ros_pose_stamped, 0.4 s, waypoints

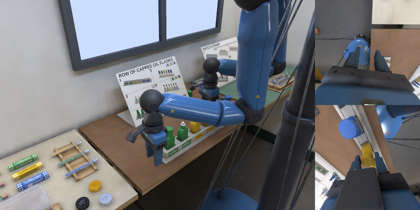R 252 -64 126, 0 0 -100, -81 59 0, 43. L 301 370 147, 0 0 -100, 86 -51 0, 43. Base. Camera -23 905 710, 43 -76 -49, -87 -48 -2
right_pose: {position: {x: 0.2519, y: -0.0639, z: 0.1259}, orientation: {x: 0.453, y: -0.891, z: 0.001, w: 0.001}}
right_gripper: {position: 0.0428}
left_pose: {position: {x: 0.3006, y: 0.3704, z: 0.1474}, orientation: {x: 0.868, y: 0.497, z: -0.001, w: 0.002}}
left_gripper: {position: 0.0428}
base: {forward: 0.0000, left: 0.0000, turn_left: 0.000}

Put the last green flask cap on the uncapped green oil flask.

right_pose: {position: {x: 0.2569, y: -0.0722, z: 0.1620}, orientation: {x: 0.536, y: -0.844, z: -0.006, w: 0.000}}
left_pose: {position: {x: 0.3005, y: 0.3704, z: 0.1474}, orientation: {x: 0.868, y: 0.497, z: -0.001, w: 0.002}}
base: {forward: 0.0000, left: 0.0001, turn_left: 0.000}
